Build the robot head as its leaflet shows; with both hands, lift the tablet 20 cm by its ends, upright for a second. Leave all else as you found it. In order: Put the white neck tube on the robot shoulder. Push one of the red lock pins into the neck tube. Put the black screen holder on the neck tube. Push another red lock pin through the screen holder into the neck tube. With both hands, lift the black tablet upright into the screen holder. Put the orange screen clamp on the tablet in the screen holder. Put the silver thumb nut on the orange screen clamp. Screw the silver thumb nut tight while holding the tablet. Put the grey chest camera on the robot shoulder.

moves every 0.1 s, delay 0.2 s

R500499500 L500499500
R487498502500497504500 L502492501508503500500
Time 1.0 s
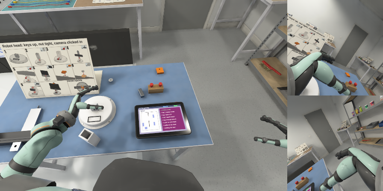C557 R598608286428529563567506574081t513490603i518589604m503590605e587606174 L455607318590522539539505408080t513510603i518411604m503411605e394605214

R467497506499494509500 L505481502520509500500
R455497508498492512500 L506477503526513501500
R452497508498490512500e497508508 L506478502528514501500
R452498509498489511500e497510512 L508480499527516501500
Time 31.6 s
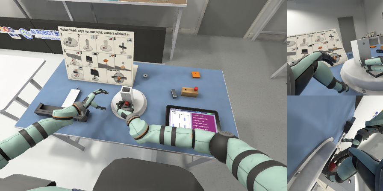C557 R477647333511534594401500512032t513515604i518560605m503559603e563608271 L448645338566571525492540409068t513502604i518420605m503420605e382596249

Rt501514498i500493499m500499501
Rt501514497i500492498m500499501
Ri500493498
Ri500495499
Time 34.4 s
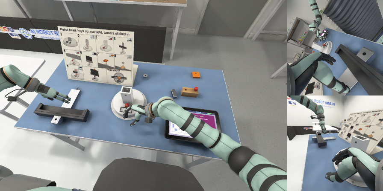C557 R482643308444572459441499580035t512515604i518563606m504563605e577613260 L394639335502599514401500515076t513505604i518416605m503416605e374563270

hold
hold
hold
L501512500
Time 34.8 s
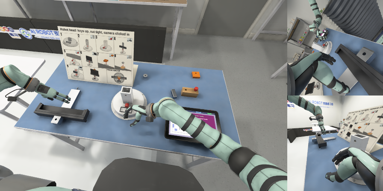C557 R482643308443571458441500581035t512515604i518563606m504563605e577613260 L394639335502599514401500515076t513505604i518416605m503416605e374563270

L502525501
L502529502
L501527502
L501521501
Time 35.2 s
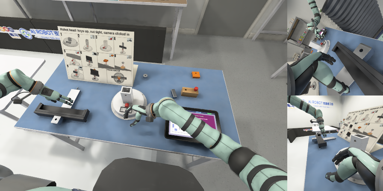C557 R482643308443571458441500581035t512515604i518563606m504563605e577613260 L394646335503599514401500516076t513505604i518416605m503416605e376567272

L501515500
L501507499
hold
L501498499
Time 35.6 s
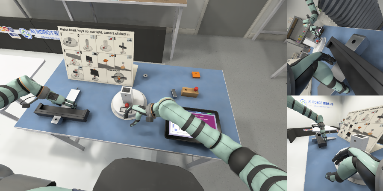C557 R482643308443571458441500581035t512515604i518563606m504563605e577613260 L394656336503599514401500515076t513505604i518416605m503416605e380575275

Lt500496500i500504500m500503500
Lt500491500i500510500m500508500
Lt500487500i500513500m500512500
Lt500488500i500513500m500512500
Lt500494500i500506500m500511500
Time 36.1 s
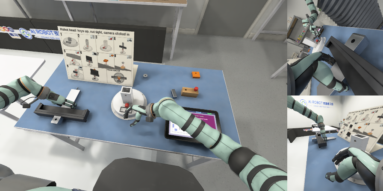C557 R482643308443571458441500581035t512515604i518563606m504563605e577613260 L394656336502599514401500515064t513499604i518423605m503421605e380575275

Lt500501500i500501500m500505500
Lt500491500i500505500m500501500
Lt501473496i499516498m500506498
Lt503459489i499525495m500511497
Lt504456487i499528494m500514497
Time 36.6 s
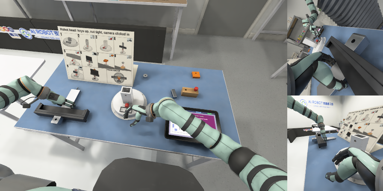C557 R482643308443571458441500581035t512515604i518563606m504563605e577613260 L394656336502599514401500515053t513495604i518430605m503430606e380575275

L501496498501500500500t504457486i500529493m501515497
L501490495507500499500
L500483492514500498500t504458487i499529493
L499480490518500497500t503462489i498526494m500514497
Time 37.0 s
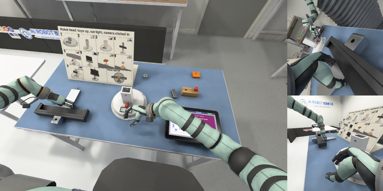C557 R482643308443571458441500581035t512515604i518563606m504563605e577613260 L394656336502599515401500516049t512492605i518430605m503430605e380575274

L499479489518500497500t503467492i498522496m500512498
L499479488518500497500t502472494i499519497m500510498
L499480487518500497500t502477496i500516498m500508499
L499480485517500497500t501479497i500514498m500507499
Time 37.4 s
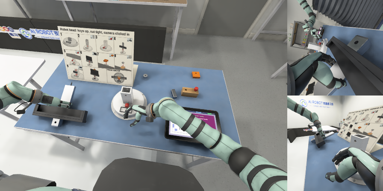C557 R482643308443571458441500581035t512515604i518563606m504563605e577613260 L394649333506592538401500515050t513492605i518430605m504430605e373569261

L498480484517500497500i500515498
L498479482518501497500t501474496i499518498m500509499
L498479482518501497500t501465492i499523496m500512498
L499477483517500497500t502458488i499527494m500514498
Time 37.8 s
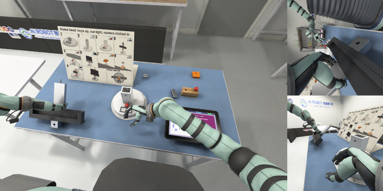C557 R482643308443571458441500581035t512515604i518563606m504563605e577613260 L393641328509579561401500515050t514493604i518430605m504430605e368564246

L501474485517500497500t502457486i499529492m500514497
L509468490516500497500t502457486
L519464497514500498500i498528493
L530465503511500499500t502460488i498527493
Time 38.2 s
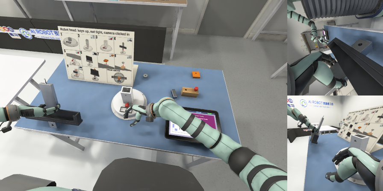C557 R482643308443571458441500581035t512515604i518563606m504563605e577613260 L393630322513559580401500515049t514492605i519431606m504430605e368565230

L538468507508500498500t501464491i499523495m500512498
L541469509507500498500t500470493i500520496m500510498
L541469510507501499500t500474495i500517497m500508499
L541469509507501499500t499478496i499515498m500507499
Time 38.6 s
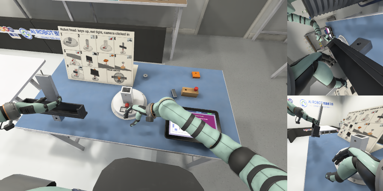C557 R482643309443571458441500581035t512515604i518563606m504563605e577613260 L404616323513544589401500515049t514492605i518431605m503430605e369564223

L542471509506500498500t499479497i499514498
L544473510507500498500t499475496i499516498m500508499
L545475510507501499500t500468493i499521496m500510498
L546478510507501499500t501461490i499525495m500512498
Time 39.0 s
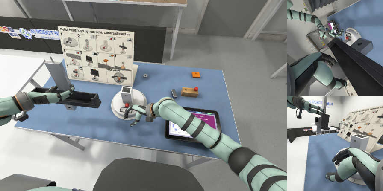C557 R482643308443571458441500581035t512515604i518563606m504563605e577613260 L422603329514535593401500515050t514493604i518430605m504430605e368563228

L548482511507501499500t502458487i499528493m500514497
L549485511507501499500t502458487
L549488511508500499500
L549492511508500499500t501460489i498526494
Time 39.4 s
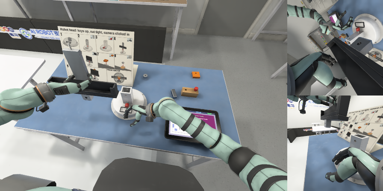C557 R482643308443571458441500581035t512515604i518563606m504563605e577613260 L443594334515524596401500515049t514493604i519431605m504430605e368564242

L549494512508501499500t501464491i498524495m500512498
L550495512507501499500t500468493i498521496m500510498
L548499511507501499500t500472495i498518497m500509499
L534509506505501500500t500474496i498517498m499508499
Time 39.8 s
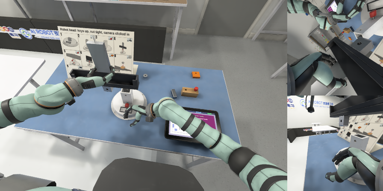C557 R482643308443571458441500581035t512515604i518563606m504563605e577613260 L464591340514511598401501514049t514493604i519431605m504430605e374572262

L519516502t499476496i498516498
L507512499501501501500t499474496m500508499
L502503498t500467493i499522496m500511498
Lt501460489i499527494m500513498
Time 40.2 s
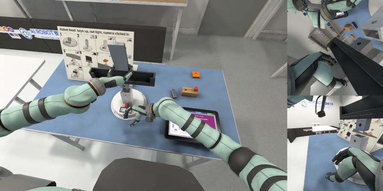C557 R481643308443571458441500581035t512515604i518563606m504563605e576613260 L478594343515504599401501515050t514493604i518430606m503430605e383585272

L501498499500500500500t501457487i499529493m500515497
hold
L501497499t501458487i499528493
Lt501460488i499526493m500513497
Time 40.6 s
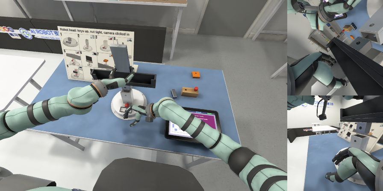C557 R481643308443571458441500581035t512515604i518563606m504563605e577613260 L479596343515503599401500515049t514492605i518430606m503430605e384587272

L500500497500500501500t501463490i499524495m500512498e499497501
L500503495t500466492i499522496m500511498e499499500
L500505496500501501500t499469493i499520496m500510498
L501505497t499472495i499518497m500509499
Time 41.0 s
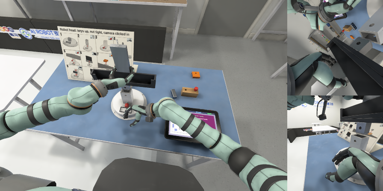C557 R481643308443571458441500581035t512515604i518563606m504563605e577613260 L479596343515503599401500515049t514492605i518431605m503430605e384586272

L501504498t499473495
L501504499t499474495i499517497
L501502499
Lt499468493i499521496m500511498
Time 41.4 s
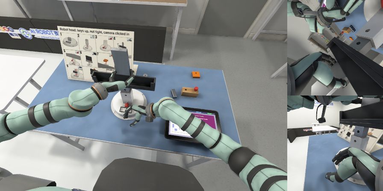C557 R481643308443571458441500581035t512515604i518563606m504563605e577613260 L479599342516504599401499516050t513493605i518430605m503430605e384588270

L500497498t500464491i499524495m500512497
Lt500462490i499525494m500513497
L501498499t500463490
L501502500499500501500i499525495
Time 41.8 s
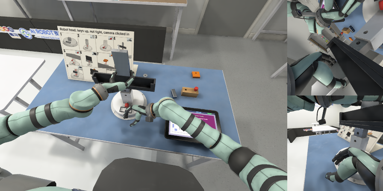C557 R481643308443571458441500581035t512515604i518563606m504563605e577613260 L479600342516504599401499516050t513492604i518430605m503430605e384589270

L501507501498500501500i499524495
L501511501498500500500t500464491i499523495m501512498
L501513500t500466492i499523496m501511498
L501511499t500467492i499522496
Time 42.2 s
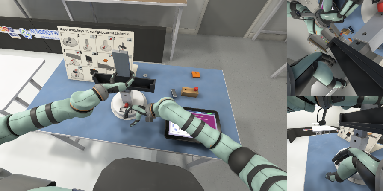C557 R481643308443571458441500581035t512515604i518563606m504563605e577613260 L479603343516505599401499516049t513493604i518430605m503430605e385589270

L501508498t499475496i499516498m500508499
Lt500491500i500506500m500503500
L500501498t501500500i500499500m500499500
Lt501501500m500499500
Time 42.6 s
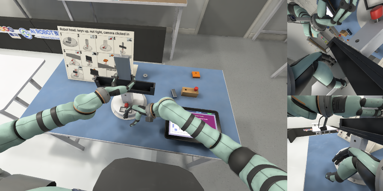C557 R481643308443571458441500581035t512515604i518563606m504563605e577613260 L479608343516506599401499516050t513493604i518430605m504430605e387594267

Lt501501500i500498500m500498500
Lt501501500i500498500m500498500
L501498499t501505500i500494500m500494500
Lt500508500i500490500m500490500
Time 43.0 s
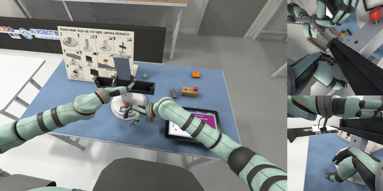C557 R481643308443571458441500581035t512515604i518563606m504563605e576613260 L479609343516506599401499516054t512496604i518428605m504428605e387594267

Lt500506500i500493500m500493500
Lt500502500i500498500m500497500
hold
Lm500501500
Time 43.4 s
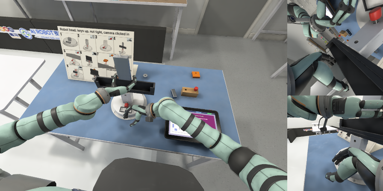C557 R481643308443571458441500581035t512515604i518563606m504563605e576613260 L479609343516506599401499516070t513502605i518420605m504420606e387594267

Lt500499500
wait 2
R498498502511496494500t500503500i500498500
R496498504521492487500t501508499i500495499m500498500
R496498504524491485500t500504500i500496500m500496500
R495498504525491485500t500504500i500497500m500498500
R495499504525491485500t500500501m500498500
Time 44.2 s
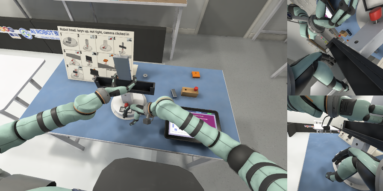C557 R481643310453582467436493576032t513518604i518561605m504563605e575612262 L479609343516506599401499516068t513501605i518421605m504420605e387594267

R495499504525490485500t500503500i500495500m500495500
R496499504525490485500t500503500
R496499503525491485500t500505500i500495500m500495500
R495500503525491485500t500502500i500498500
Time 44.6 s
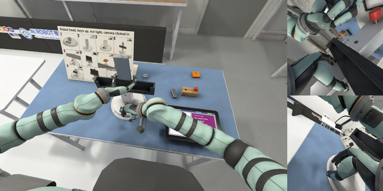C557 R479644313477597497423483561025t513521605i518558605m504559605e572610266 L479609343516506599401499516068t513501605i518421605m504420605e387594267

R496501503525491485500t500504499i500497499
R496501503525491485500t500502500i500497500m500498500
R496501504525490485500t500504500i500495500m500495500
R497502504524491485500
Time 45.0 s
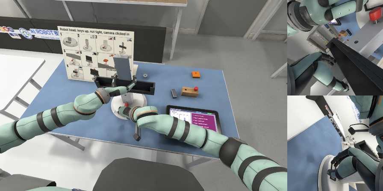C557 R478645316497594533411483542016t513525604i518553605m504555605e569610267 L479609343516506599401499516068t513501605i518421605m504420605e387594267

R497502504524491486500t500504500i500495500m500495500
R497502505524491487500t500504500i500495500m500495500
R498503508521492488500t500504500i500495500m500495500
R500503511513495492500t500504500i500495500m500495500
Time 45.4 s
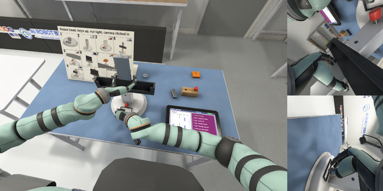C557 R476645320510574566403492523007t513529604i518548605m504550605e566610267 L479609343516506599401499516068t513501605i518421605m504420605e387594267

R502502513t500504500m500495500
R503500512t500504500
R503499509t500504498i499495498m500499499
R502499507t501510496i499492497m500497498
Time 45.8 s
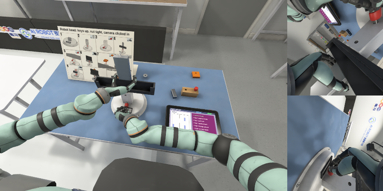C557 R476647325512557581401500515000t513533605i518544606m504544605e564609269 L479609343516506599401499516068t513501605i518421605m504420605e387594267

R502498506t501509497i499493497m500498499
R502498500t500505499i500497499m500500501
R501499492
R499500486
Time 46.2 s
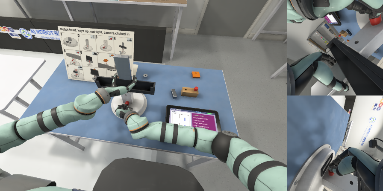C557 R476647328512558581401500514000t513535604i518542605m504540603e564608271 L479608344516506599401499516068t513501605i518421605m504420605e387594268

R498499484t501504499e500504495
R499498488
hold
hold
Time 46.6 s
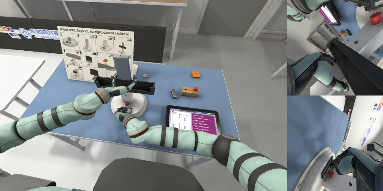C557 R476647323512558581401500515000t512535604i518543606m504541605e564609268 L479609343516506598401499516068t513501605i518421605m504420605e387594267

hold
R503485485499502501500 L498495478t500502500i500497500m500498500
R508473472497504503500 L494491458502500502500t500503500m500497500
R523472479493509508500t500503498i500497499 L492493458510500508500t500504500i500496500m500496500
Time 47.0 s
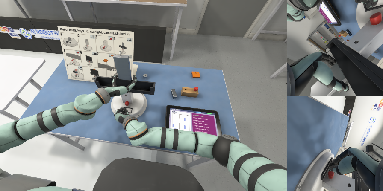C557 R476647322512558581401500515000t513535605i518543606m504541605e564610268 L479609343516506598401499516068t513501605i518421605m504420605e387594267

R538476493489514512500e527507483 L493498468518501513500e492500474
R546479502487516513500 L494503480522502516500t500501500
R547481506486516514500 L494506489524502518500
R548483507486516514500t500502499i499499499m500501500 L494507492524502519500
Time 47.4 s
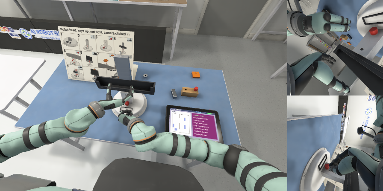C557 R485636315515568572404491528000t513535604i519542606m504541605e573614262 L476607328517494598402486516076t513505604i518416605m504417606e381592257

R548483508487516513500t500499500i500502500m500504500 L494506491524502519500
R547485510487516513500t500494500i500508500m500508500e525496489 L494506490524501519500e497497494
R547487513487516513500t500496501i500505500m500505501e525493493 L493506491524501520500e495493500
R547490517487516513500t500494501i499507500m500507501 L493506493523501520500e495492502
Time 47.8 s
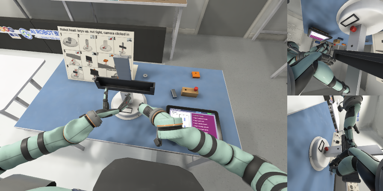C557 R506629317513584552417481552000t512534604i518543605m504542604e585614254 L473609323526465590412454508076t513505605i518416605m504416606e381594248

R547492520488515512500t500497501i499503500m500504501 L494507493523501520500
R546494522489514511500t500496500i500505500m500505500 L494507494523500520500
R545495524489514511500t500498500i500502500m500502500 L493507494522500520500
R544497525489513511500t500496500i500504500m500503500 L493508494521501521500
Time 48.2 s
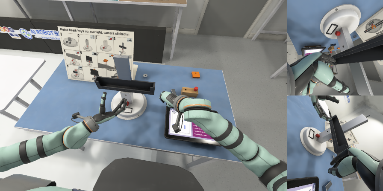C557 R526626324505595532436479574009t512529605i518550605m504550605e596611251 L470612319542446573430430487076t513505605i518416605m504416606e378591249

R542499527490513511500t500498500i500502500 L493508495521501522500
R542500528490513510500t500495500i500505500m500505500 L493508496521501522500
R541500528490512510500t500498500i500502500m500502500 L493509497521501521500
R541501528490512510500t500493500i500506500m500506500 L494509498521501522500
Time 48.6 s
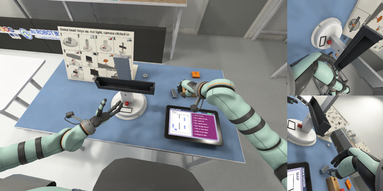C557 R545625335493599515457483588016t512525605i518554605m504553605e603605252 L467616316561441553455419462076t513505605i518416605m504416606e377589248

R541501528490512510500t501498500i500501500m500501500 L494509499520501523500
R542501528491512510500t501493500i500506500m500506500 L494509499519501523500
R539500526491511509500i500505500m500505500 L494511500519502523500
R523499515495507505500t500495500i500505500 L494511502519502523500
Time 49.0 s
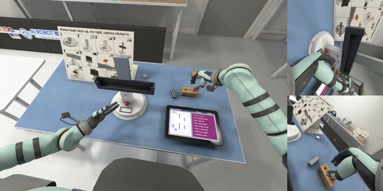C557 R563626348478598501476493597025t512520605i518558605m504558605e607598258 L465621315581452534482425437076t513505605i518416605m504416606e376588247

R507499504499503501500 L495511503518502524500
L495511504517503524500
L495512506517504524500
L497513510517504525500
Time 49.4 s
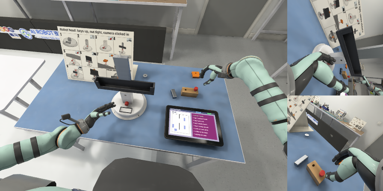C557 R574627355469595496487500599035t513516605i518563605m504563605e606594262 L463627316595477520504444417076t513505605i518416605m504416606e376588245

L498513512516504526500
L498514515515505526500
L498514518514506526500
L499514520513506527500
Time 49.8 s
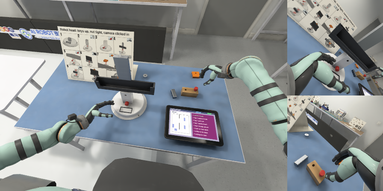C557 R574627355469595496487500599036t513515605i518563605m504563606e607594262 L461635320599511512515471405076t513505605i518416605m504416606e378591245

L500513520512505525500
L499507512508503515500
L499501503503501505500
L500499499
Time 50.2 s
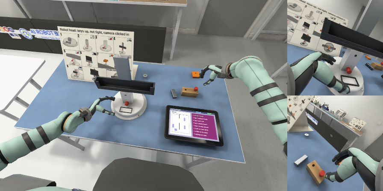C557 R574627355469595496487500599036t513515605i518563605m504563606e606594262 L460643329588546509512497401076t513505605i518416605m504416606e382596248

hold
R499501499
R498512499
R496524498
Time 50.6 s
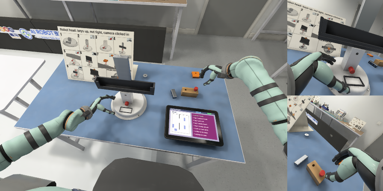C557 R574627355469595496487500599036t513515605i518563605m504563606e607594262 L460644330586550510511500401076t513505605i518416605m504416606e382597249

R496528498
R495527498
R496522498
R496515498t500504500i500497500m500497500
